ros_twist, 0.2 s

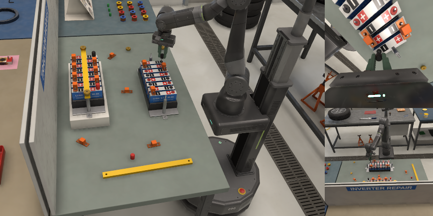R 391 -238 126, 0 0 -100, 87 -49 0, 18. Base. Camera 765 1121 1067, -21 -70 -68, -97 21 8

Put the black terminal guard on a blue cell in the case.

twist: {linear: {x: 0.002, y: 0.005, z: -0.001}, angular: {x: -0.02, y: 0.00, z: -0.01}}
gripper: {position: 0.000}
cmd_vel: {linear: {x: 0.000, y: 0.000}, angular: {z: 0.00}}
